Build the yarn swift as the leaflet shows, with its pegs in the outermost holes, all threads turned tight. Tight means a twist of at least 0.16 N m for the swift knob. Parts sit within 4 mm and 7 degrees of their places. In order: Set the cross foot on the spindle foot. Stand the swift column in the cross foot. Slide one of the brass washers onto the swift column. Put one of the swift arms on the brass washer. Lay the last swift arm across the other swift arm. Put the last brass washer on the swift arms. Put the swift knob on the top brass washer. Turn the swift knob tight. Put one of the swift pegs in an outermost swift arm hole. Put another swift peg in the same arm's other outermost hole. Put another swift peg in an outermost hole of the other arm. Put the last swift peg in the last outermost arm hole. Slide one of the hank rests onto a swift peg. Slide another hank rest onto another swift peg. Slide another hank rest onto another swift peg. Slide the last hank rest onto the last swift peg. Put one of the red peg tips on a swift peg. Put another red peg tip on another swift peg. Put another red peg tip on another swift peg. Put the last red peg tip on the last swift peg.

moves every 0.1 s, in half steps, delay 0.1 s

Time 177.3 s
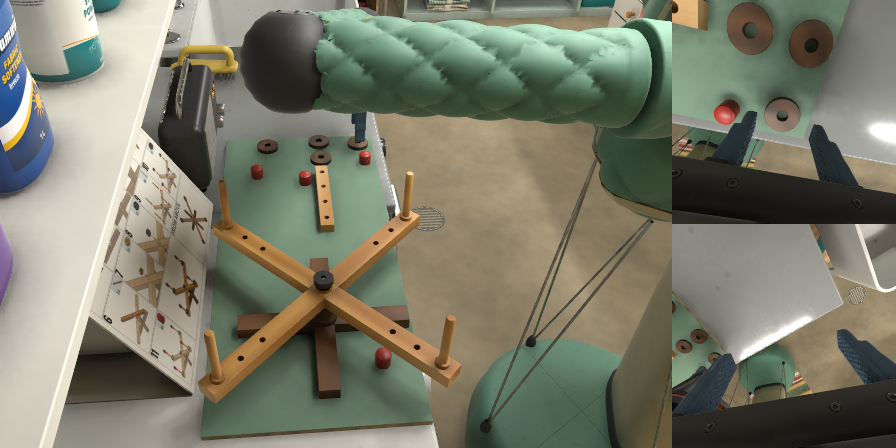C541 R499628597500600500525500597110e609568660 L512682532500600500493500600058e489583416

L501496496
L501496493
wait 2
L501498498
hold
L501504498
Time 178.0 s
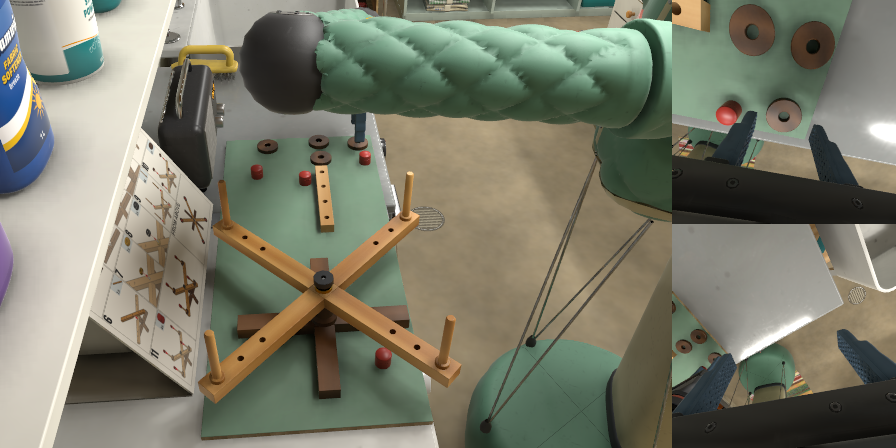C541 R499628597500600500524500597110e609568660 L512682531500600500493500600058e489583415

L503514497
L504524498
L504528498
L503524497
L501516496
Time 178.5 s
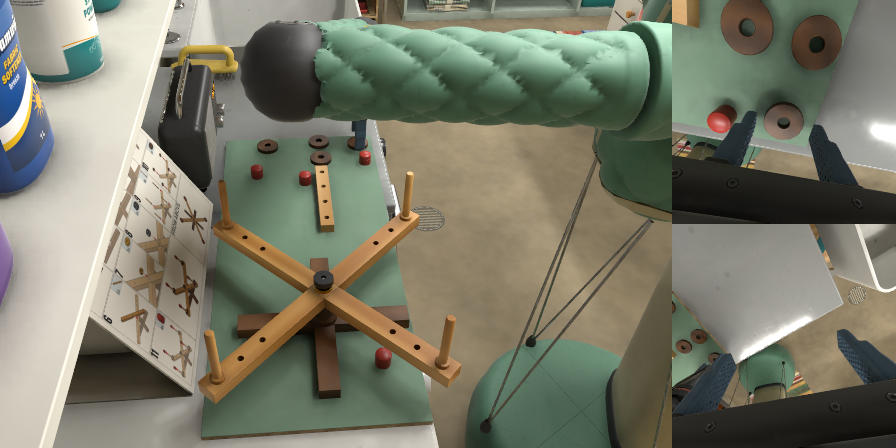C541 R499628597500600500524500597110e609568660 L512688532500600500493500600058e489586416

L500506497
hold
L501498498
L501498498500500500480
hold
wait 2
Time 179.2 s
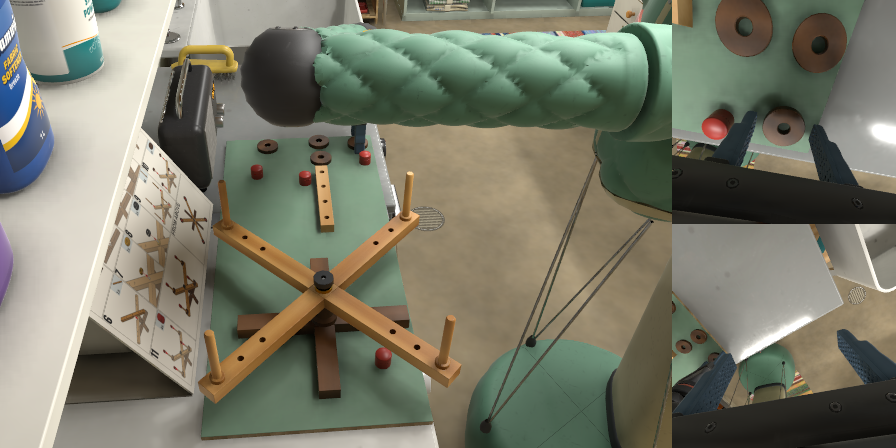C541 R499628597500600500524500597110e609568660 L512689532500600500493500600056e489588416

hold
L503496497
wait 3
L501486498e501498508
L501472498e500486506
L503450497
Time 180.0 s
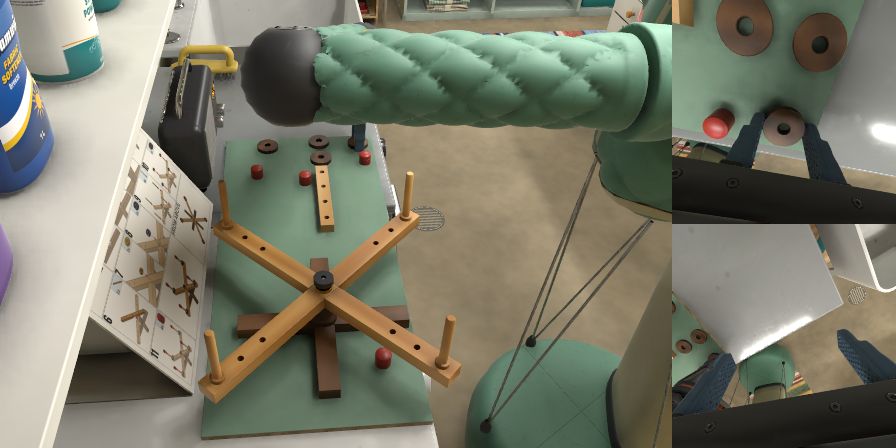C541 R499628597500600500524500597110e609568660 L512689531500600500493500600043e489588416

L502434491
L507422471
L511418448e507454450
L515426425
L517432414
